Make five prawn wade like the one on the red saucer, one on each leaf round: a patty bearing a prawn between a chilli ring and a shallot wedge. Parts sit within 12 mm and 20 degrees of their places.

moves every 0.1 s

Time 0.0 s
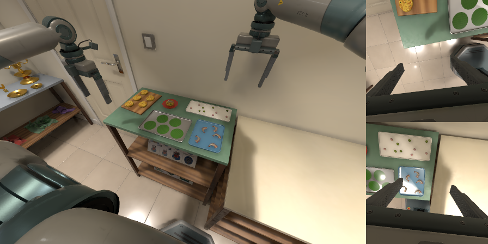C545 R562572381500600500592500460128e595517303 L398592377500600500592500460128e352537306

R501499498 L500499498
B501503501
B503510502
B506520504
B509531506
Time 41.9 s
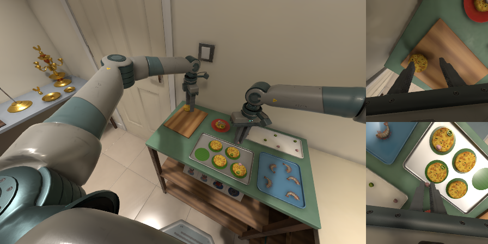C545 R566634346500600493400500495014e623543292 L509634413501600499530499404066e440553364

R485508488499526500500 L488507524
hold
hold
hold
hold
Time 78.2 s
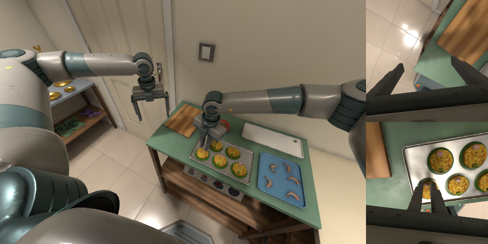C545 R525636341500600500571500430018e599546307 L462617372500600499598500520128e382543342

R533483502501498499500
R557490505501497499500e538490479
R577494508502496498500
R590497509502495498500
R595499509502495498500
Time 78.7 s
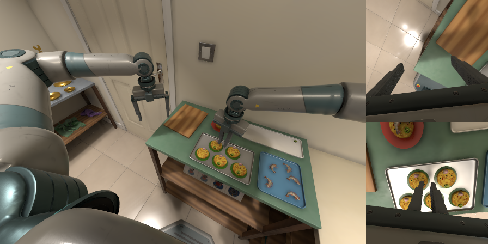C545 R550633344502600502575500434018e615542298 L462617372500600499598500520128e382543342

R596499509502495498500
R597499509503495497500
R597499508503495497500e544502458
R598499509503495497500e539501459
R598499509502495498500e534501461
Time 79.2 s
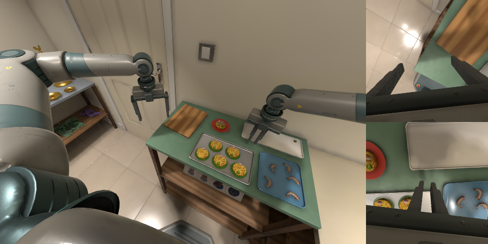C545 R588633348504600506579500439018e635542281 L461617372500600499598500520128e382543342

R598499509503495498500
R598499509503495498500
R598499509503495497500
R597499509503495497500
R595500509503495497500
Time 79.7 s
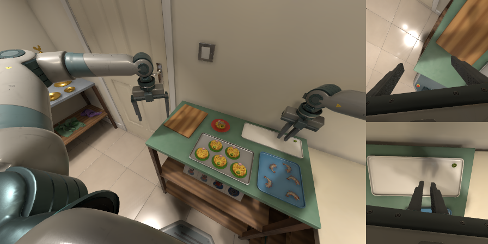C545 R627633353506599509583501445018e645545268 L461617372500600499598500520128e382543343

R582509507503495498500
R565518506502496498500
R541518503
hold
hold
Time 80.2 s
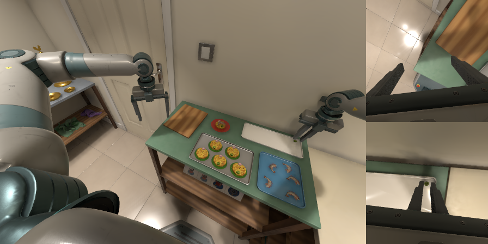C545 R648638355506599511586500448018e647550264 L461617372500600499598500520128e381543342

hold
hold
hold
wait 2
R498499500
hold
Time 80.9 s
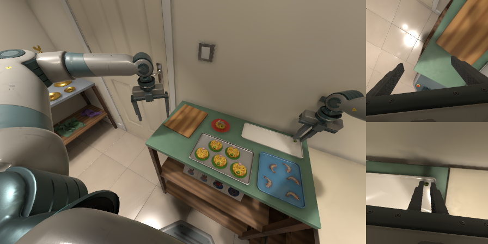C545 R648639355507599512586500448018e648551264 L461617372500600499598500520128e382543342

hold
hold
hold
R500509499
R500517499
R500517498
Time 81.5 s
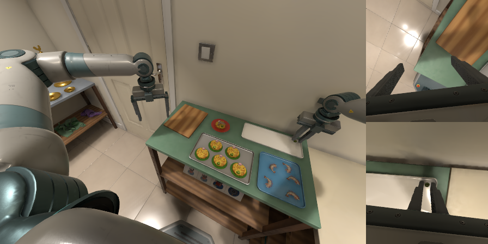C545 R648642356507599512586500448018e647552265 L461617372500600499598500520128e382543343

R500510499501500500493
hold
hold
hold
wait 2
R500498499e497497504 Le503500502
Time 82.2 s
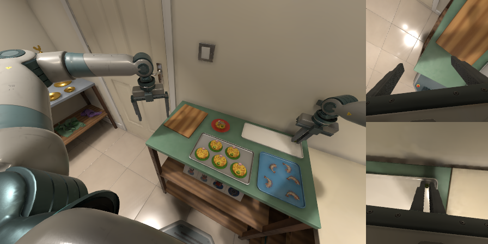C545 R648643356507599512586500448012e648553265 L461617372500600499598500520128e382543343

R500489499
R498479498500502500500
R486470496500511500500
R471469493500522500500
R455477491500533500500
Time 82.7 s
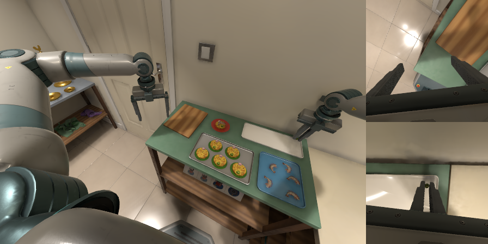C545 R646637355508599512582500443012e647548264 L461617372500600499598500520128e381542342

R445487489500541500500
R439495488499547500500
R435498487499550500500
R433499487500552500500e478490530
R431499486500554500500
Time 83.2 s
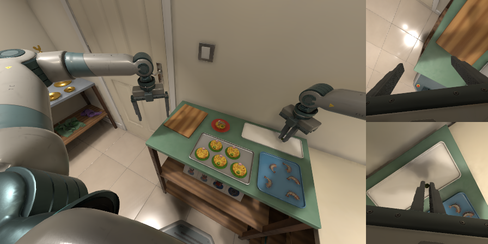C545 R621633350514599504531500405012e642543271 L461617372500600499598500520128e382542342

R429498485500556500500
R426499484500558501500
R424499484500559501500
R423500484500560500500
R422500484500561500500e466498533
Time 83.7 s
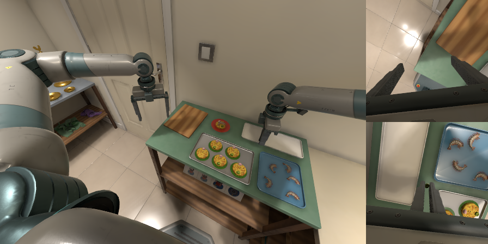C545 R591633345513599494454500411012e632541284 L461618372500600499598500520128e382543342

R420499484500562500500e464493532
R420499484500563500500e463490530
R419499483500564501500e465492527
R420499483500563501500
R421499483500562500500
